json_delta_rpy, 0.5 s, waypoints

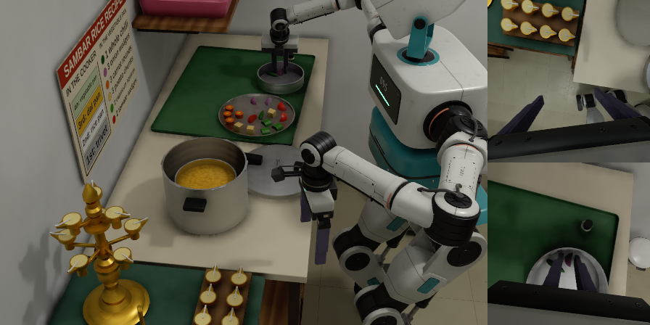R 257 -725 30, -9 -33 -94, -96 26 0, 27. L 390 275 158, 0 0 -100, 0 -100 0, 128. Base. Camera 684 1256 1190, -11 -78 -62, -99 16 -3

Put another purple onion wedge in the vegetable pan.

{"right": {"position": {"x": 13.7, "y": 19.3, "z": 35.8}, "rotation": {"roll": 1.0, "pitch": -0.3, "yaw": 1.8}, "grip": 0.26}, "left": {"position": {"x": 0.1, "y": -0.1, "z": 0.0}}}
